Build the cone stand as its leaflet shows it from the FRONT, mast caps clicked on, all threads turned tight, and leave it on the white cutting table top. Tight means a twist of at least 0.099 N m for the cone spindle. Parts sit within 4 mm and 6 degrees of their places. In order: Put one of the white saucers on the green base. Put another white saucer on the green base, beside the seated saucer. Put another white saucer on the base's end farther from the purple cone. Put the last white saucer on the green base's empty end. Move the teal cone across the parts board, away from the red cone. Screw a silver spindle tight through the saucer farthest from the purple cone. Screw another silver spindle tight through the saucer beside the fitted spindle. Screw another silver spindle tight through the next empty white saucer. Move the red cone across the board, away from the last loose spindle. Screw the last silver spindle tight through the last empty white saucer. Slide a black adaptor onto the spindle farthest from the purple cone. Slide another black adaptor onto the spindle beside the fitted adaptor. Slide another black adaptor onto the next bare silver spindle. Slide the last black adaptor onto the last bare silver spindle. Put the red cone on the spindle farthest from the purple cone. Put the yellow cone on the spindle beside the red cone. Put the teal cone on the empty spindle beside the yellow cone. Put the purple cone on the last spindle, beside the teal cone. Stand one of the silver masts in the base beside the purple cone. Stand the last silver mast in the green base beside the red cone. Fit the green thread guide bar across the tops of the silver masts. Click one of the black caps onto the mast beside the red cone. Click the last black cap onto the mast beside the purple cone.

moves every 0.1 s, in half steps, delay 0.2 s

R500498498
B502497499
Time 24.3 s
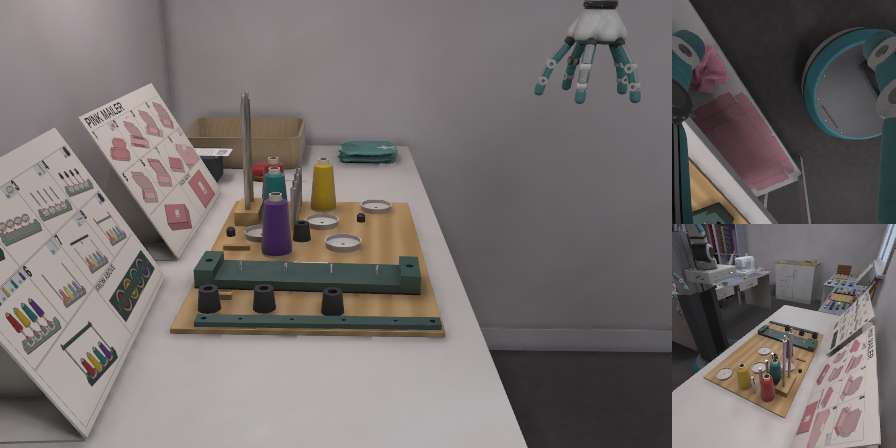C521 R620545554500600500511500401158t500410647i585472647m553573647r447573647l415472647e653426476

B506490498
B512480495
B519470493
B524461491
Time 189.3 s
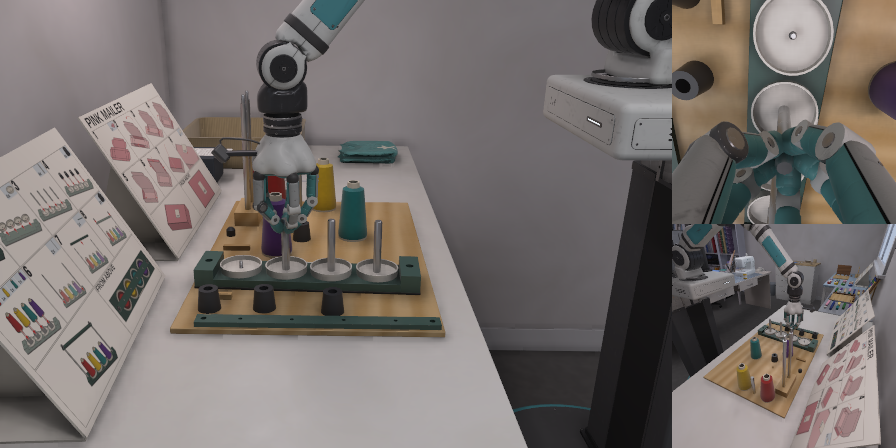C521 R478590489500600500582499557007t500488646i510494646m510507646r497511645l489499646e551457501

Rr505476484l526494483
hold
hold
Ri481517483m479486483r506476484l526494483
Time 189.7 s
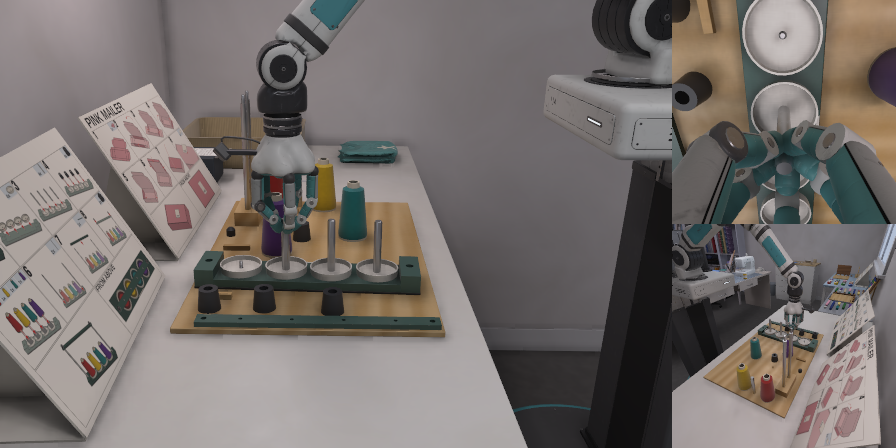C521 R478590489500600500585499553007t500488646i510494646m509507646r496510646l489498646e551457501

Rt501515490i480515484m480486484r507477484l525496484
Rt500508496i490507494m491493494r504489494l512499494
R502498502500502500500t500499500i499500500m500499500r500499500l501500500
Ri501500500m500501500r499500500l500499500
R502498502500502500500m500501499r499500499l500499499
Rt500500499i500500499r499500499l500499499
R502498500500502500500t500499499i501500499m500501499r499501499l499499499
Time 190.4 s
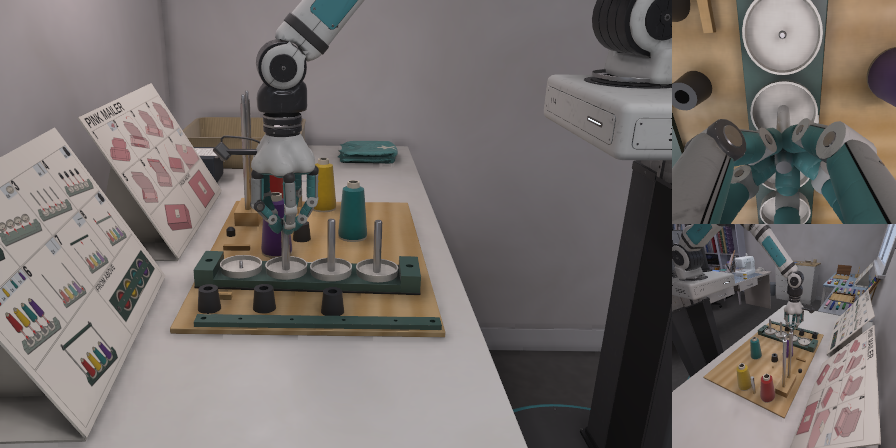C521 R478590489501600501585499552011t500486646i512494647m510508646r495512646l487498647e551457501

Rt500495500i504499500m503505500r496504500l495497500
R502494502t500491500i508499500m505511500r492508500l490495500
R505478509t500488501i511498501m506512501r491509501l489495501
R509454522498498502500t500488501i513497501m506512501r491509501l488495501
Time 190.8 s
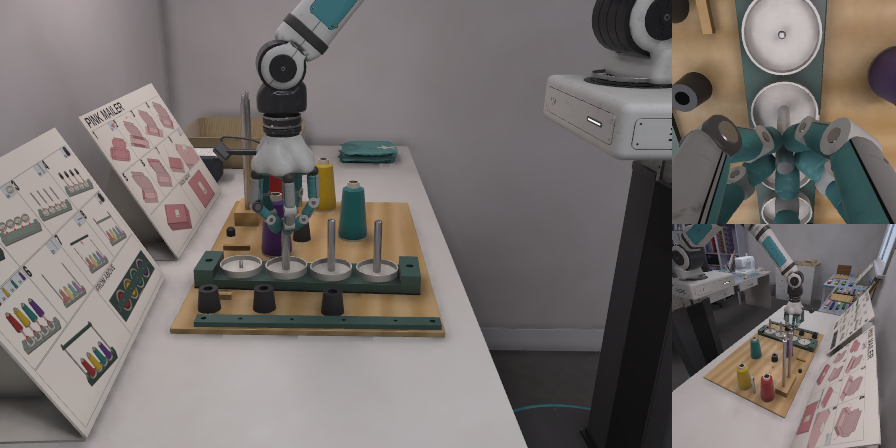C521 R478589489501600501586499552025t500479646i518493646m513515646r490517645l481495646e551457501

R511436544498500502500t500488501i513497501m506510501r492509501l489496501
R515434567t500491500i510497500m505508500r494508500l491497500
R518442586500504500500t500495500m503505500r496505500l494498500
R517448596500506500500
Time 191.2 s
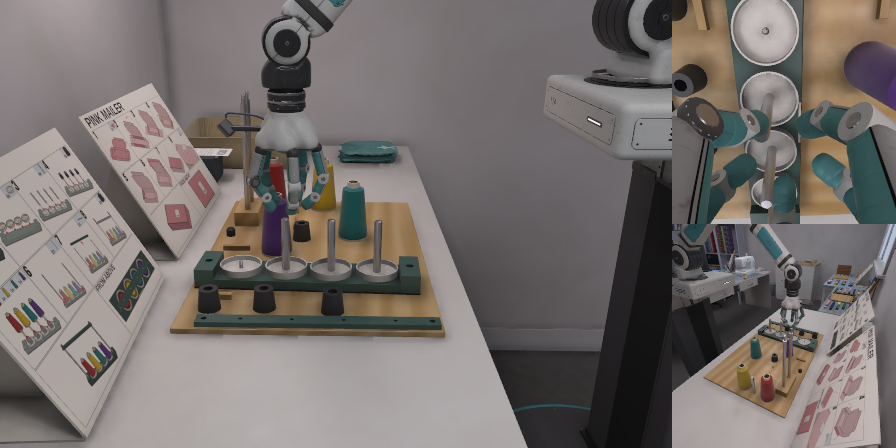C521 R480578498500600500586500552050t500466647i530490647m519526646r481526646l469490647e557449506

R512452599500506500500i502500500
R508454601502506498500
R504454600502506498500
R500456599500506500500
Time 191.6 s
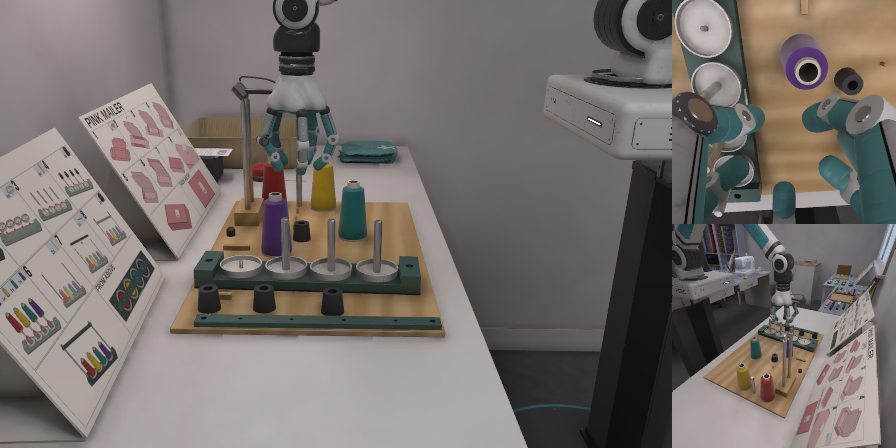C521 R482568519500600500588500548055t500464647i534489647m521528646r479528646l466489647e563443516

R496454601500506500500
R492454600500506500500
R486454599502506500500
R484456597502506498500
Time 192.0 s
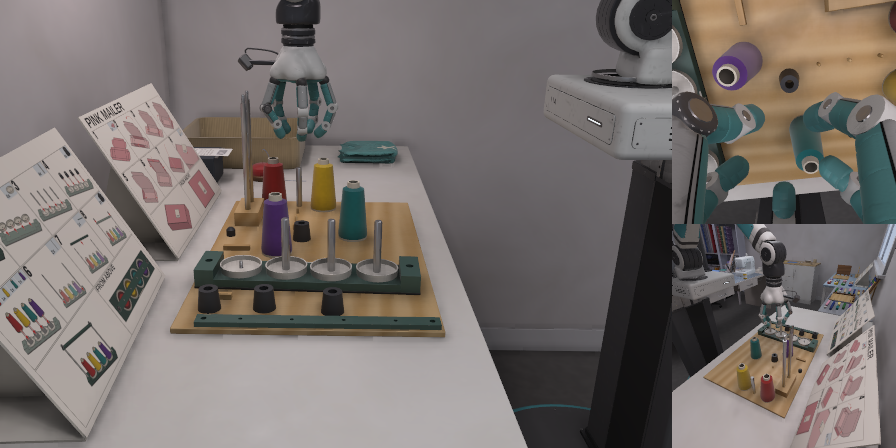C521 R481558540500600499590501544055t500464647i534489647m521529646r479528646l466489647e566441524

R478456596500506498500
R474456595500506500500
R470456594502506500500
R465458591502506500500
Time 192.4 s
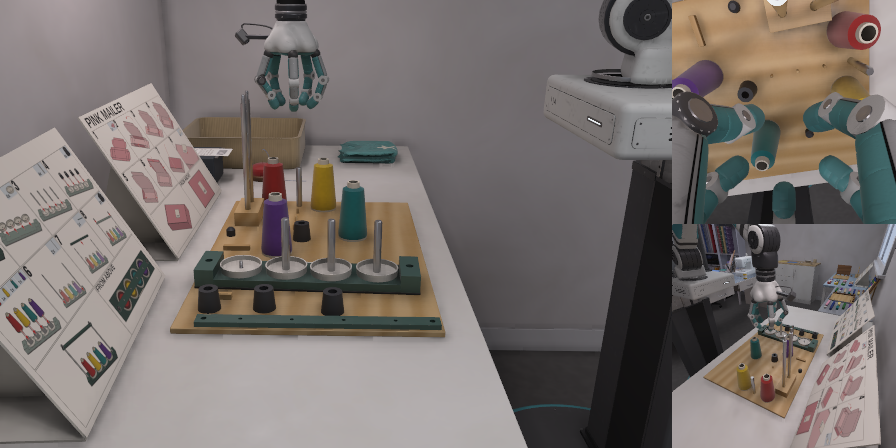C521 R476549561500600499592500540055t500464647i534489647m521529646r479528646l466489647e564444532

R466472582500506500500
R471494564
R478524545502504502500
R487554528
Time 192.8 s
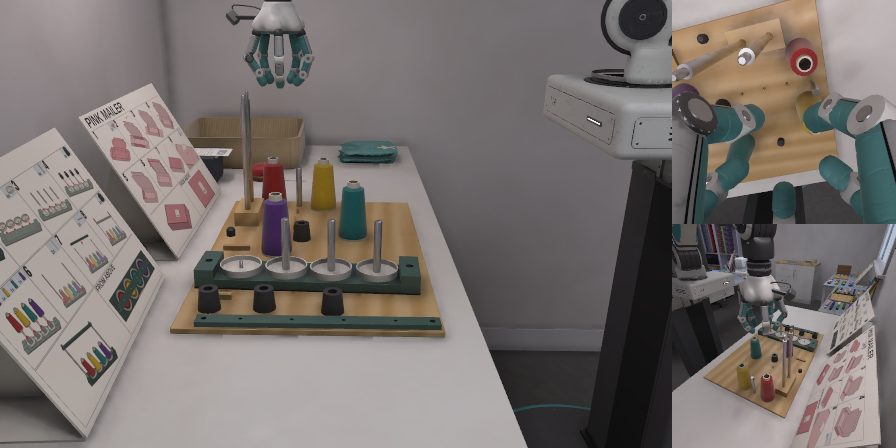C521 R469544578501600499593500536055t500464647i534489647m521529646r479528646l466489647e559453540

R493578517
R496594512500500500500
R497602508
R497598506
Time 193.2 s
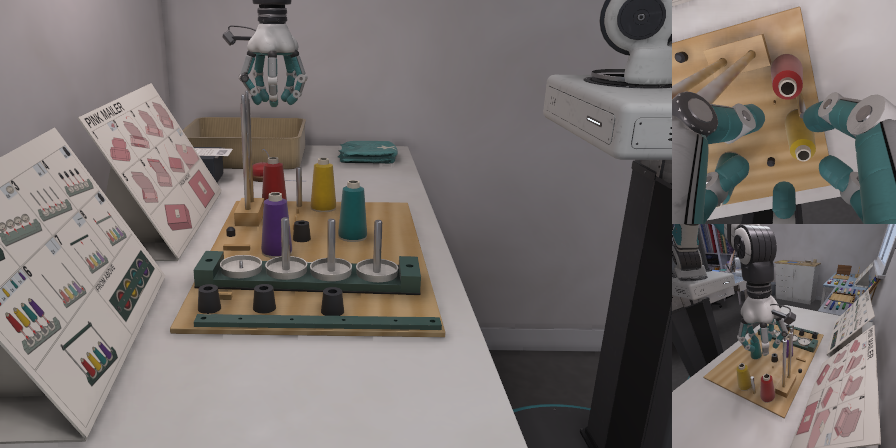C521 R466560583500600500594500535055t500464647i534489647m521529646r479528646l466489647e553461544

R499584506
R499568506
R500542502
R502516500
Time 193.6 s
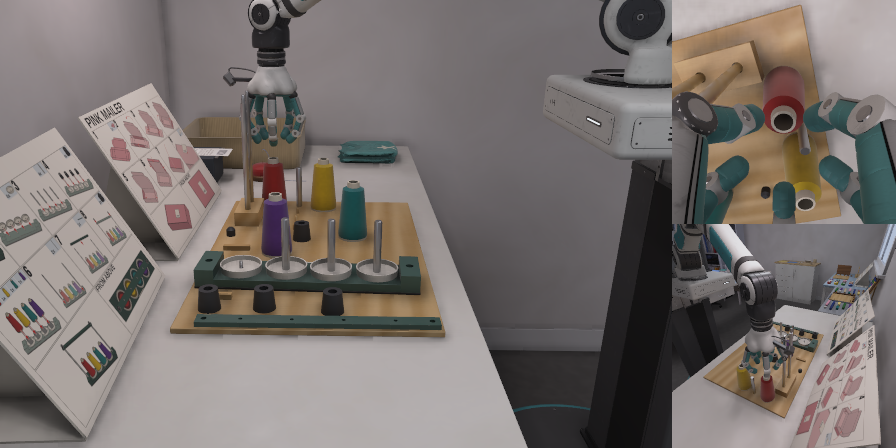C521 R465579585500600500594500535055t500464647i534489647m521529646r479528646l466489647e549471547

hold
hold
R502498498
hold
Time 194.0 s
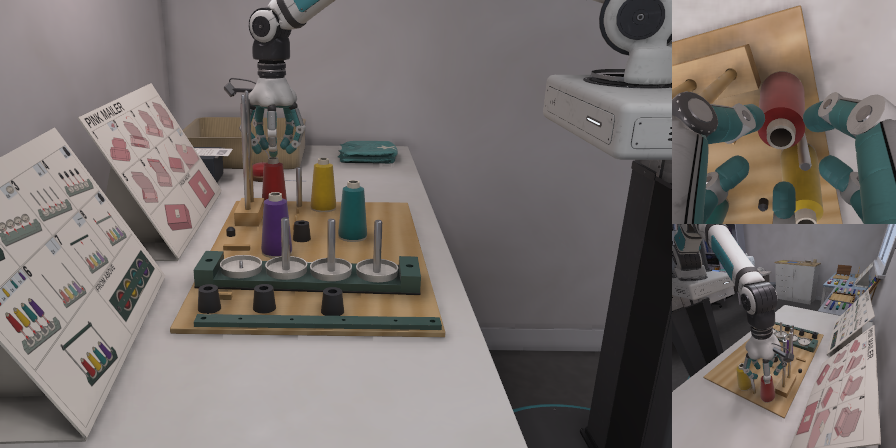C521 R465581585500600500594500535055t500464647i534489647m521529646r479528646l466489647e548472547

hold
R503498496
hold
R503498496
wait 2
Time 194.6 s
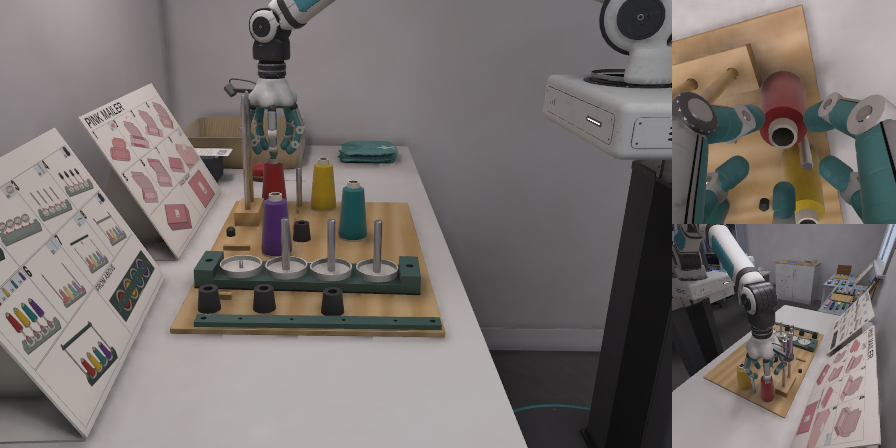C521 R465581584500600500594500535055t500464647i534489647m521529646r479528646l466489647e548472547

R498512500
R496526501
R498538500
R502540500
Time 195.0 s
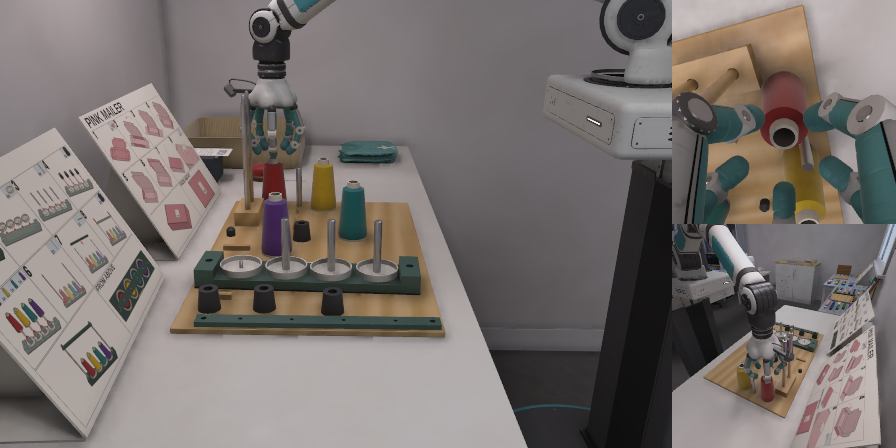C521 R465583584500600500594500535055t500464647i534489647m521529646r479528646l466489647e547474547

R502538500
R502530500
R502516498
hold
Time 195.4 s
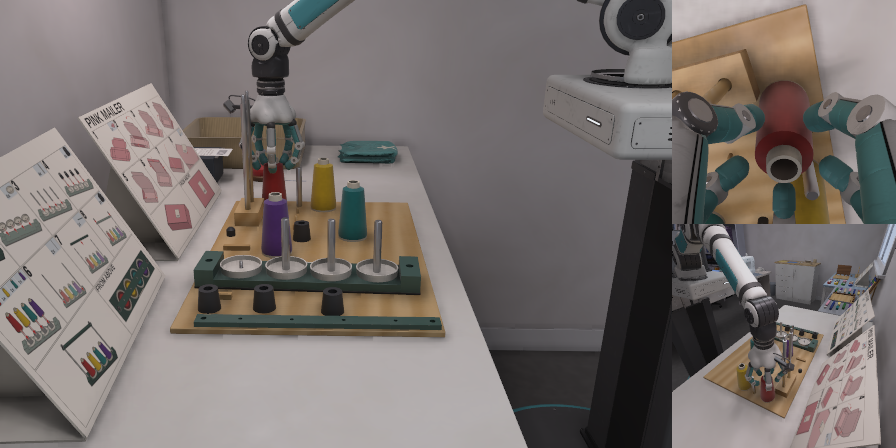C521 R465592584500600500594500535055t500464647i534489647m521529646r479528646l466489647e545479548

hold
Rt500502500i498501500m499499500r501499500l502500500
R502498500t500505500i495502500m497496500r503496500l505501500
Rt500505500
Rt500505500i495501500m497496500r503496500l505502500
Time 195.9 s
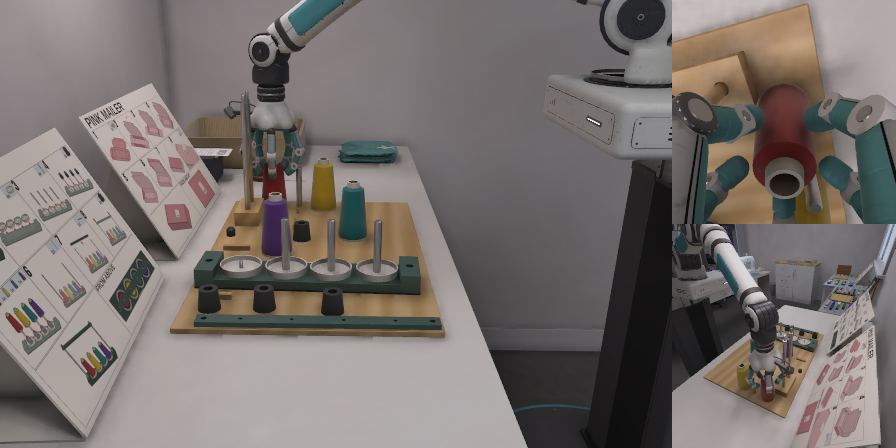C521 R465593584500600500594500535053t500466647i533489647m520528646r480528646l467489647e545479548

Rt500505500i495501500m497496500r503496500l505502500
Rt500505500i495501500m497496500r503496500l505502500
Rt500500499i495502500m499498500r500499500l503501500
Rt500504498i495502498m497496498r503496498l505502498
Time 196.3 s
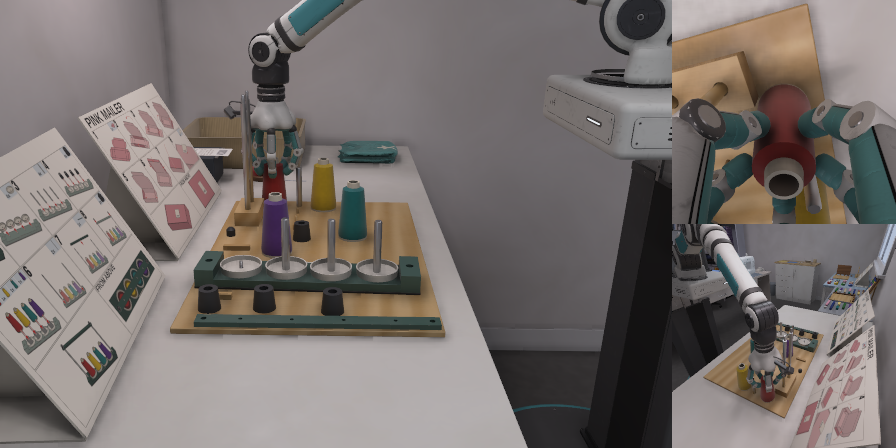C521 R465593584500600500594500535042t500471647i527491647m517524647r483524647l473491647e545479548

Rt500509496i489504494m493490494r507490494l512504494
Rt500514494i483506490m489485491r511485491l518506490
R502494498t500514494i482506491m489485491r511484491l519506490
R502468498
R504436499l518505491
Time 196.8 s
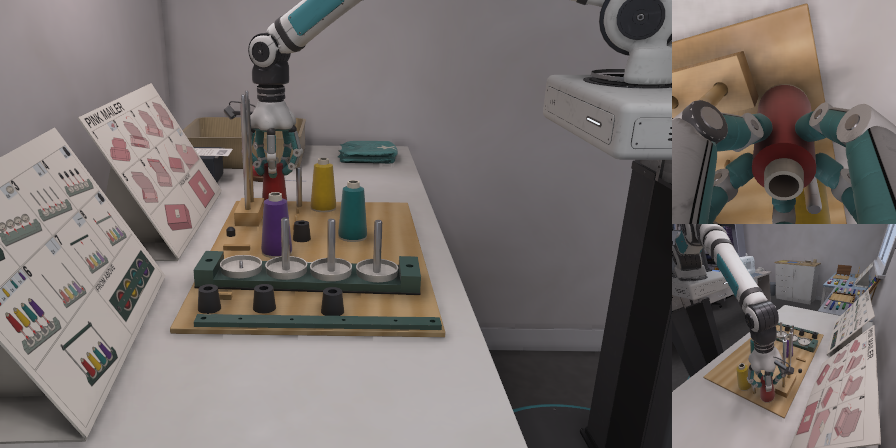C521 R465592584500600500594500535039t500473646i525492646m516522646r484523646l474492646e545479548

R512410500
R523402498
R527402496
R533408495
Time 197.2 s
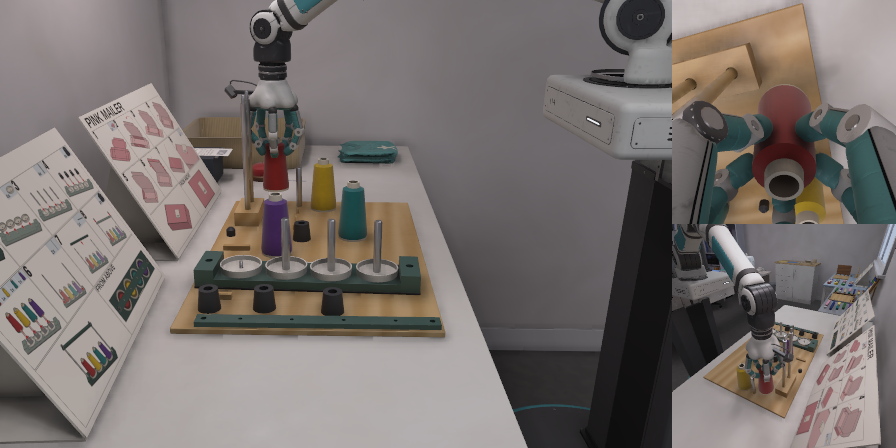C521 R468574584500600500594500535039t500473646i525492646m516522646r483523646l474492646e550468546

R551422496
R572438496
R584456494500500500500
R588474492
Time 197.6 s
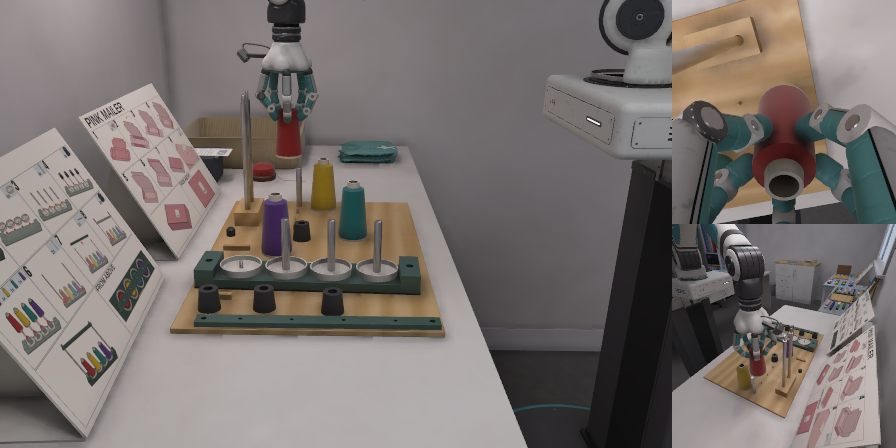C521 R478560583500600500594500535039t500473646i525492646m516522646r483523646l474492646e560452543

R597488492
R601498490
R588512492
R574528494i483505492m488486492r512485492
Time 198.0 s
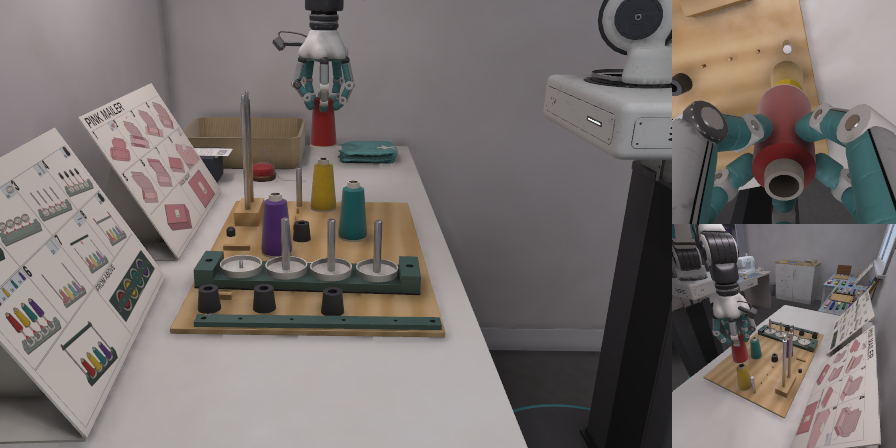C521 R498557582499600500594501535039t500473646i525492646m516522646r483523646l474492646e574440540

R566552495
R566570495
R568580495500498498500
R566580495
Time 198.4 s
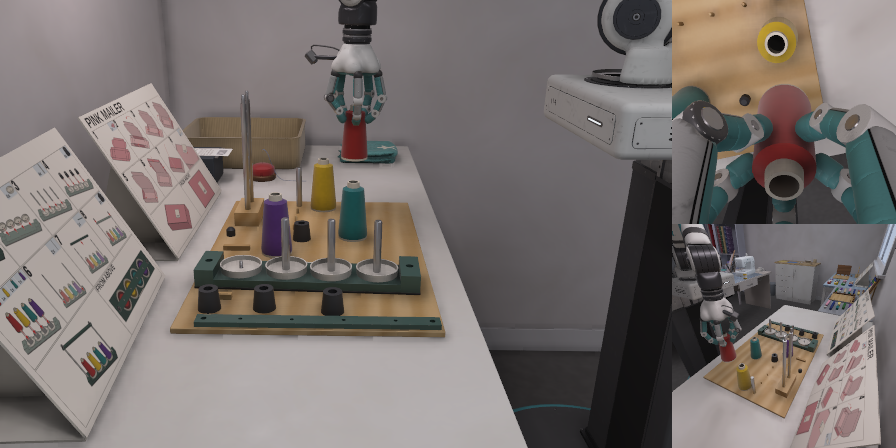C521 R513568580499600500594501535039t500473646i525492646m516522646r484523646l474492646e578437540

R560578494
R553574497
R541564497
R527550496
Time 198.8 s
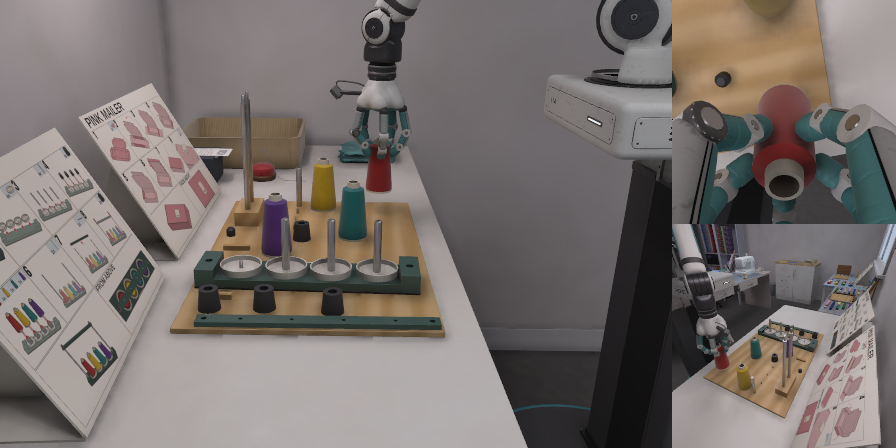C521 R527587579500600500594500535039t500473646i525492646m516522646r484523646l474492646e575441545

R514528498
hold
hold
hold
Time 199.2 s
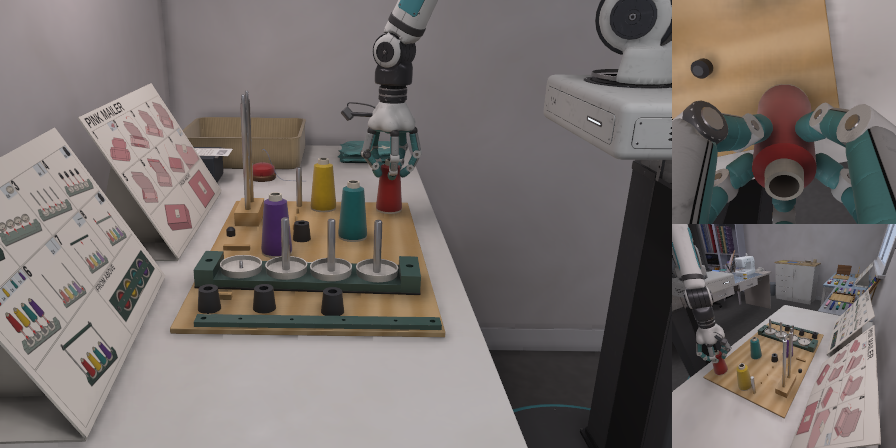C521 R529593579500600500593500536039t500473646i525492646m516522646r484523646l474492646e573444548

hold
hold
R500498500
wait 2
R502496500
hold
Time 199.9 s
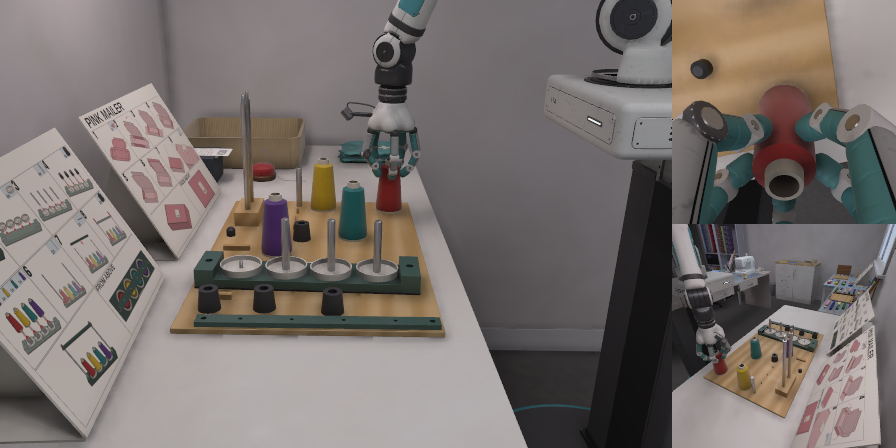C521 R529592579500600500593500535039t500473646i525492646m516522646r484523646l474492646e573444548

R502498500
R502502500
R502506500
hold
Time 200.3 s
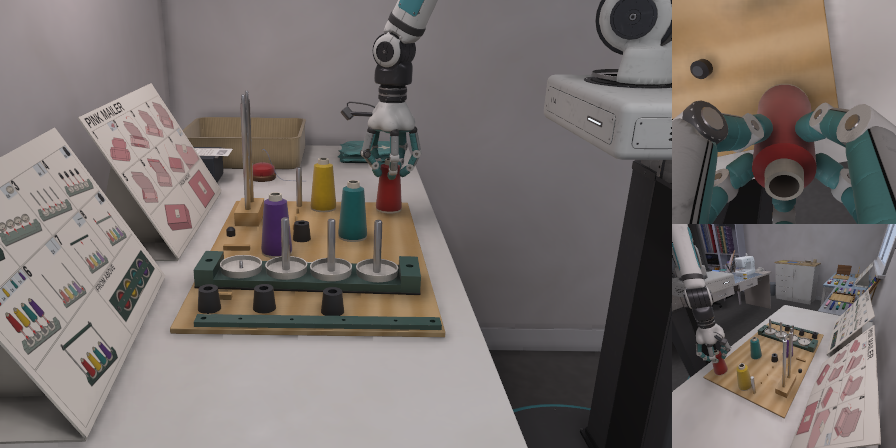C521 R529593579500600500593500535039t500473646i525492646m516522646r484523646l474492646e573444548

hold
Rt500509496i487503494m490489494r509489494l514503494
R502500498500502502500t500503499i495501498m497496498r503496498l505501498
Rt500499500i501500500m500501500r500501500l499500500
R502498498500502500500
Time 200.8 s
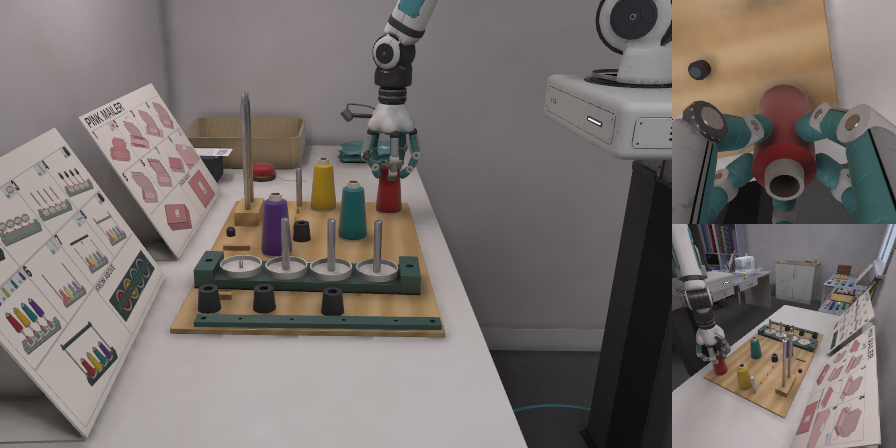C521 R529593579500600500594500535040t500473646i526492646m516523646r484523646l474492646e573444548

Rm500501500r499500500
R500494500t500499500i500500499r499500500l499500500
R502478500500498500500t500497500i502499500m501502500r498502500l497499500
R502462500t500494500i506498500m503504500r497504500l494498500
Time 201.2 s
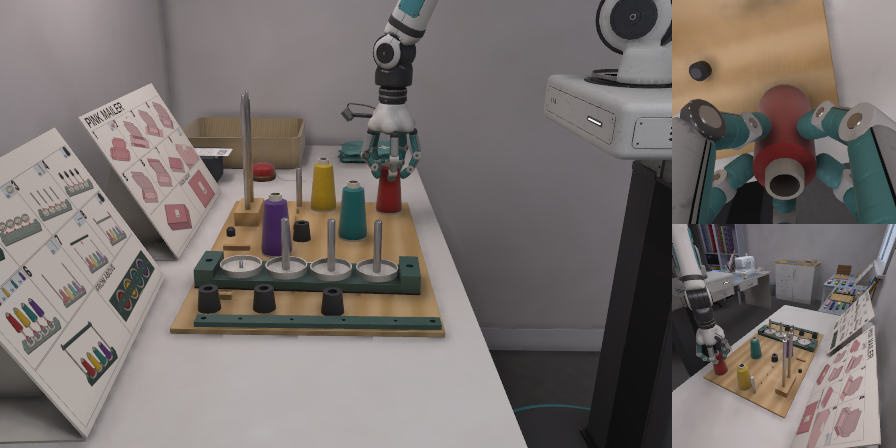C521 R529593579500600500594500534043t500471646i527491647m518524647r482524647l472492647e573444548

R502452498t500496500i505498500l495498500
R502452498r499502500l497499500
R502468498
hold
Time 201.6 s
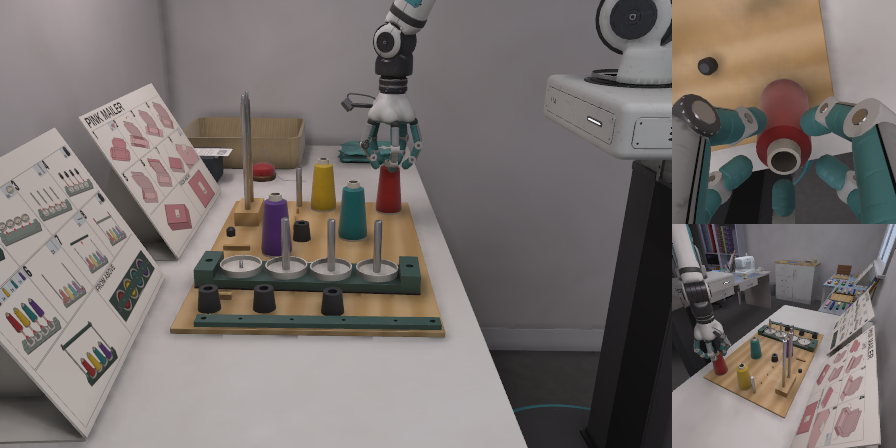C521 R529585579500600500594500535052t500466647i532490646m520528647r480528647l467490647e578439544

hold
hold
R479482505500476500500t500502500i499500500m499498500r501498500l502500500
R456466507500450500500t500505500i496501500m497495500r503495500l506501500
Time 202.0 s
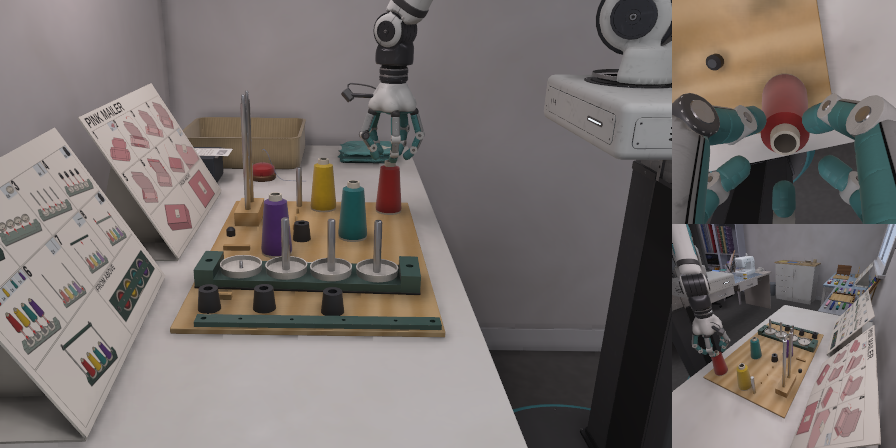C521 R529583579500600500594500535053t500466647i533489646m521528647r480528647l467490647e578438544

R436466510500430500500t500508500i493502500m495493500r505493500l509502500
R425478510500418500500t500510500i490503500m494492500r506491500l511503500
R421490513500412500500t500505500i490504500m496496500r504495500l506502500
R421496513500410502500t500505500i496502500m496495500r504495500l506502500
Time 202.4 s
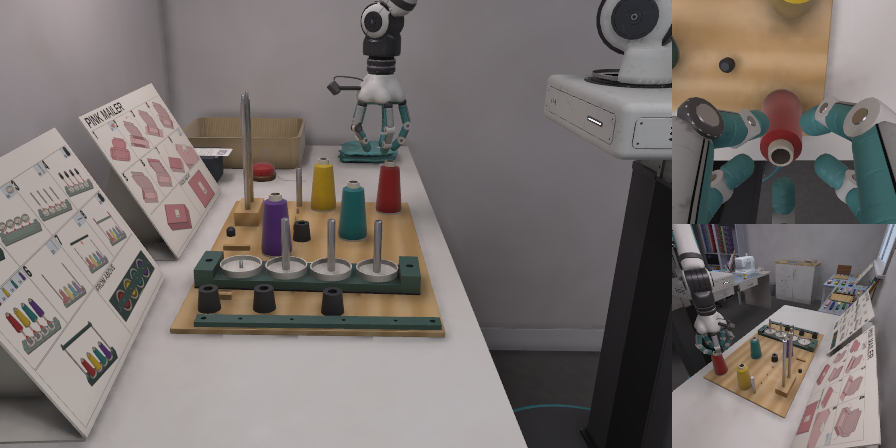C521 R516577581500600500567500575038t500474647i527491646m516522647r484521647l475492647e575440543

R421498511500410502500t500504500i496502500m497496500
R421498511500412500500t500504498i496501498m497495497r504495497l506502497
R419500511502412500500t500501500i499500500m499498499r501499499l502501499
R421506511502412502500i499500500
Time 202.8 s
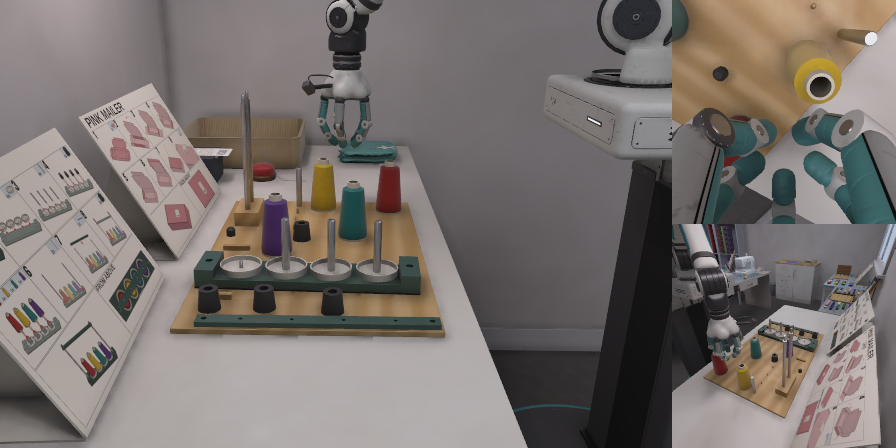C521 R498576584501600500506500600025t500480646i520494646m512517646r488516646l481494647e566448545

R431520511500422502500r499501501l499500501
R444534509500436502500m500500501
R460542508500454500500
R473542504500468500500
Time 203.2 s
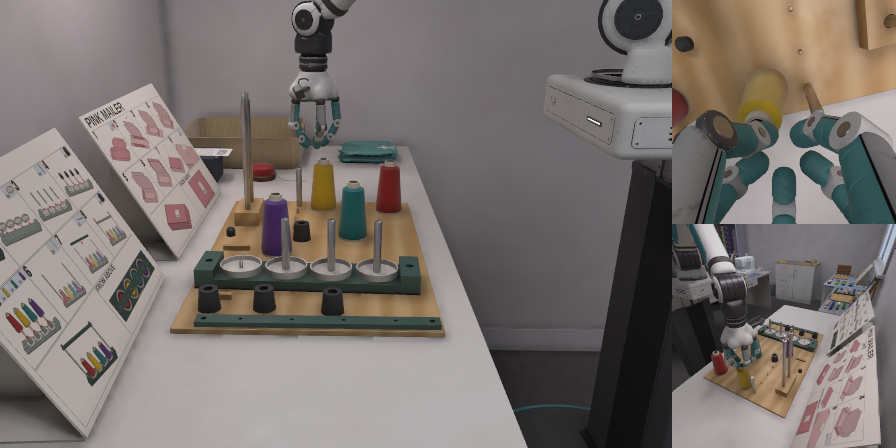C521 R484580586500600500455500589025t500480647i519494646m512516646r488516646l481494646e556459547

R488526502500482502500
hold
R502496500502500502500
hold
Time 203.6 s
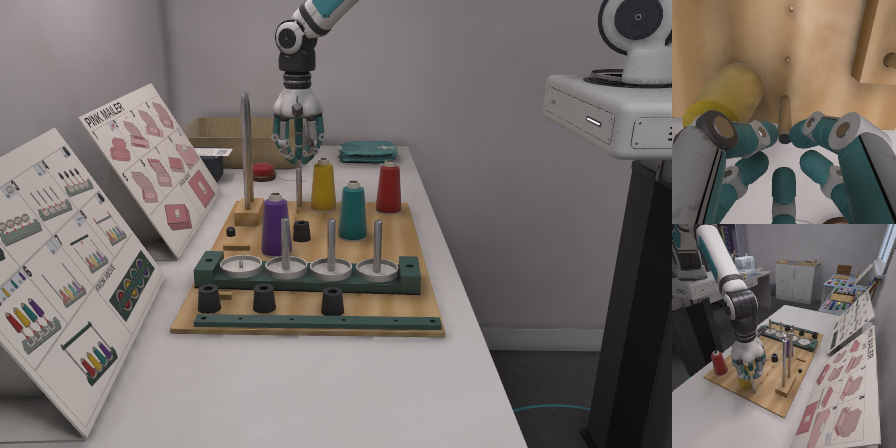C521 R479587587500600500437500578025t500480647i519494646m512516647r488516646l481494647e553465549

R500498498
hold
hold
R502506498
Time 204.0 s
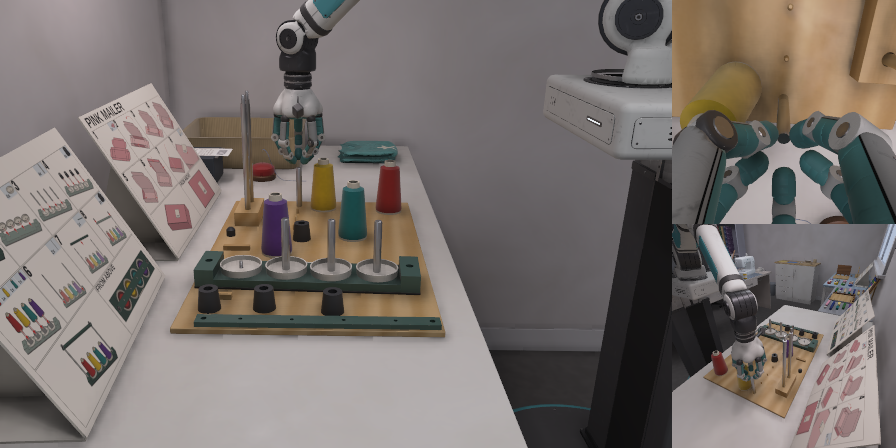C521 R478587587500600500438500578025t500480647i519494646m512516647r488516646l481494647e553465549

R502516498
R502524498
R500526500
R502524500
R502518500
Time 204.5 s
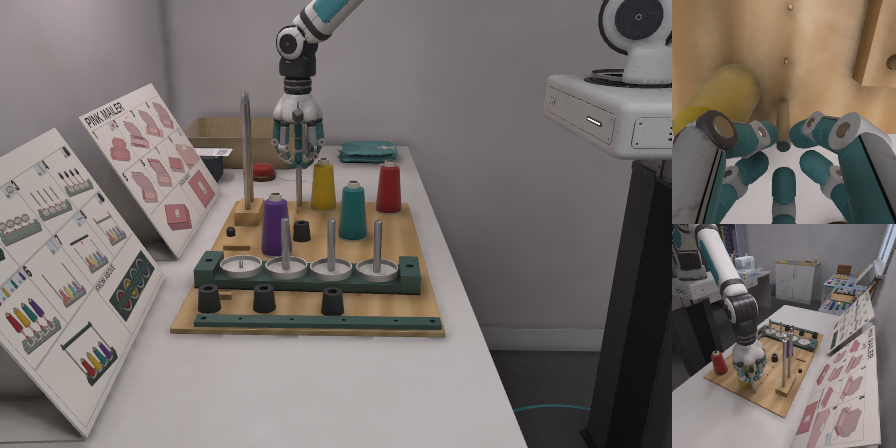C521 R479591587500600500438500578025t500480647i519494646m512516647r488516646l481494647e551468549

R502510498
hold
hold
hold
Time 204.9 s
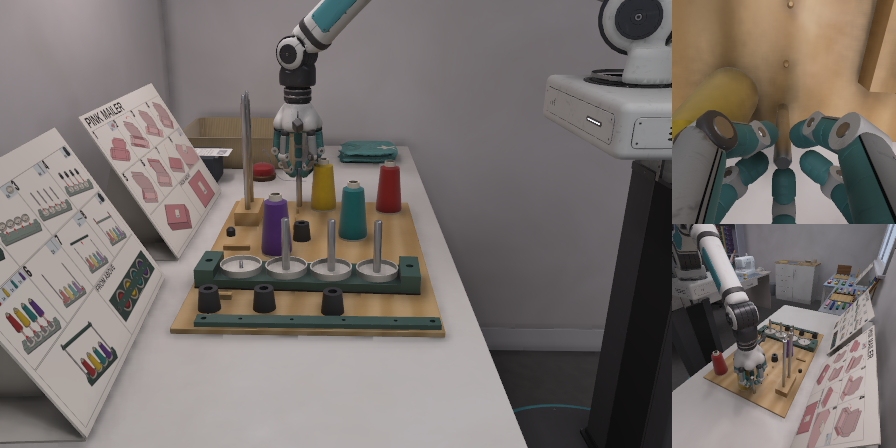C521 R478595587500600500438500578025t500480647i519494646m512516647r488516646l481494647e551470550

hold
Rt500502500i499500500m499498500r501499500l502500500
Rt500505500i496501500m497496500r503496500l505501500
Rt500505500m497496500
Rt500505500i496501500m496495500r503496500l505502500
R502498500t500505500i496501500m496495500r503496500l505502500
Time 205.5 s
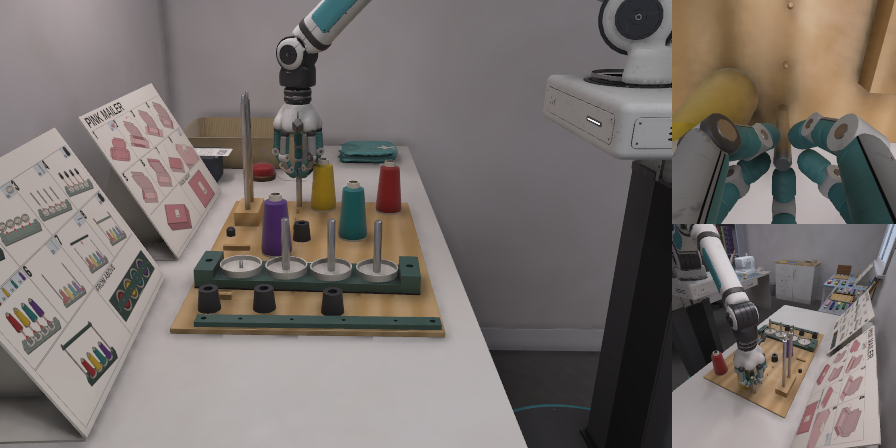C521 R478595587500600500438500578018t500484647i517495646m510513647r490514647l485495647e551470550

Rt500505500i496501500m496495499r503496500l505502500
Ri495502500m499499499r503496500
Rt500500499i495502500r500499500l500500499
Rt500503498i498501499m497496498r502497498l504501498
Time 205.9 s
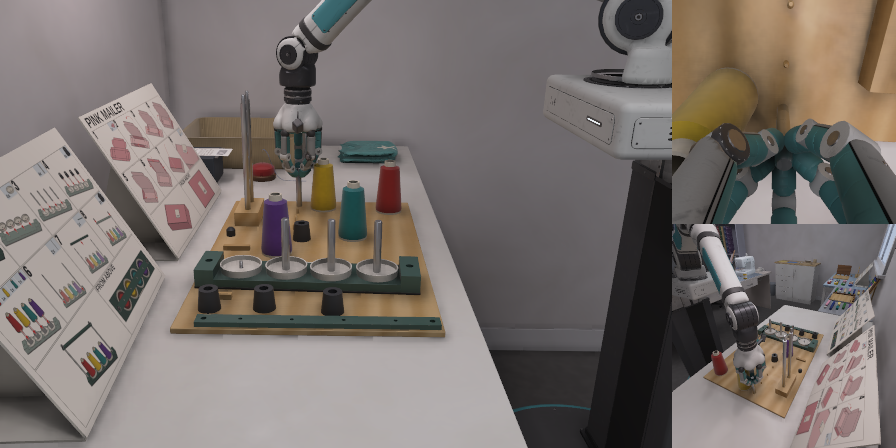C521 R478595587500600500438500578010t500487648i513496647m508511648r492511648l488496648e551470550

Rt500507497i493502496m493491495r505492495l510503495
Rt500511495i489504492m491487492r509488492l515505492
Rt500510495i490503493m492489493r508490493l513505493
R502494498
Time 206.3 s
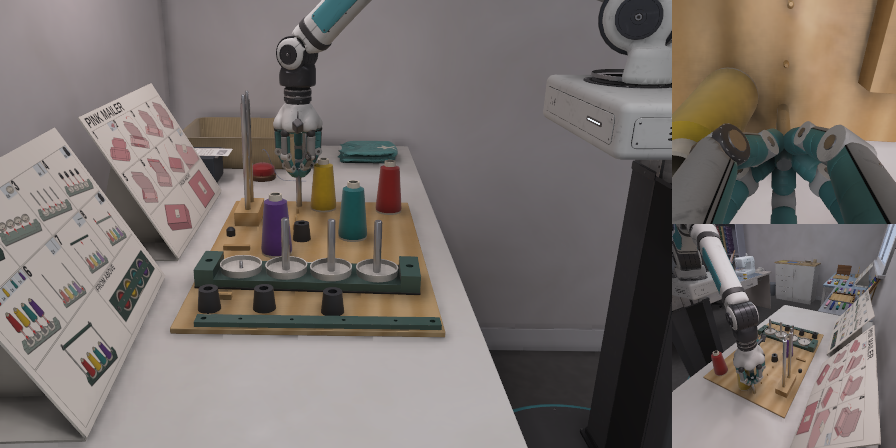C521 R478595587500600500438500578008t500488647i512496647m507510647r493510647l489496647e551470550

R501474496500496500500
R498450488500490500500m492489492l512504493
R494440463500470500500
R488442435500448500500
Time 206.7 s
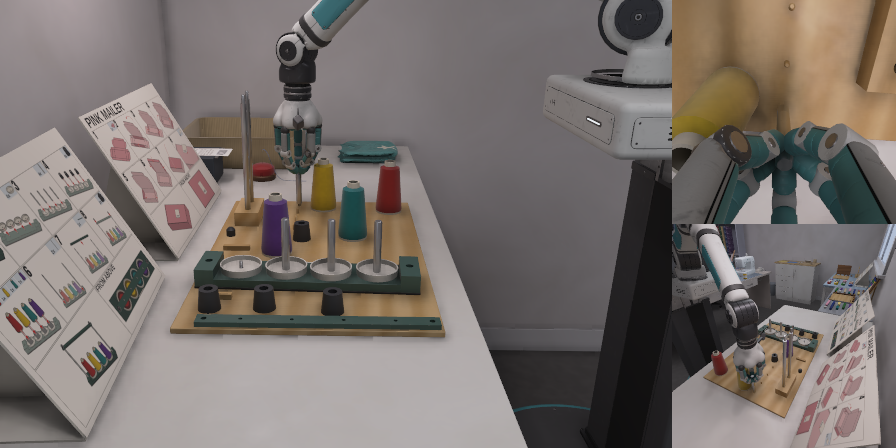C521 R478590586500600500435500576008t500488647i512496646m507510647r493510647l489496647e552467548

R485448417500434498500i489503494m491488492r508489492l513505492
R483454408500426500500t500511494i487504493m490487491r509487491l515505491
R483458404500422500500t500512493i486504491m489486489r510486490l516506489
R483458404500422500500m489485489
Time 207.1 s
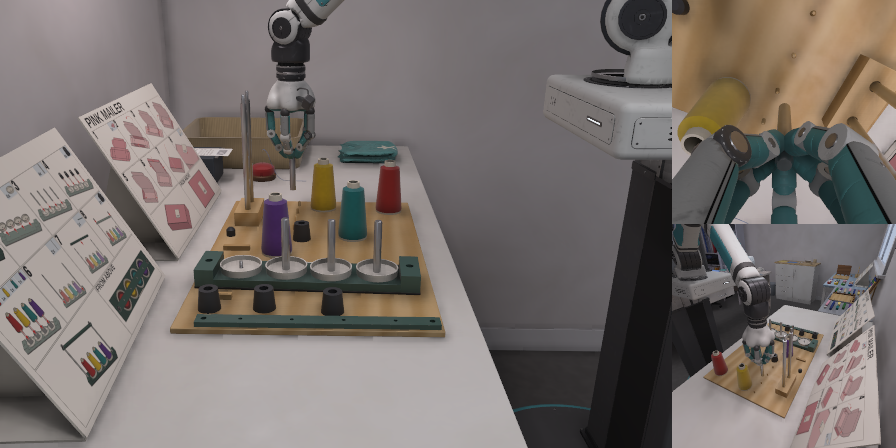C521 R474578567500600500405499532008t500488647i512496646m507510647r493510647l489496647e554458539

R483458404500422500500
R483460404498422498500
R481460406498422498500
R481460406500420500500
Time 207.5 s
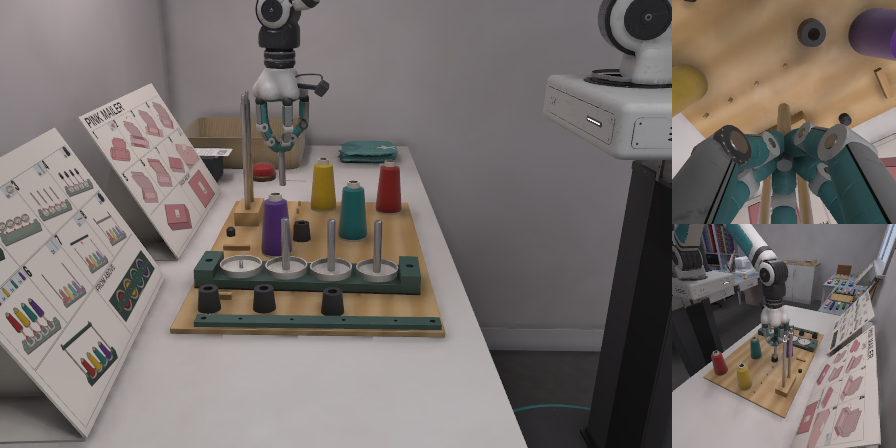C521 R471570548500600501402500481008t500489647i511496646m507510647r493510647l489496647e555453529

R483458406500420500500
R485462406498424500500
R484474414498430500500
R486490423500436500500
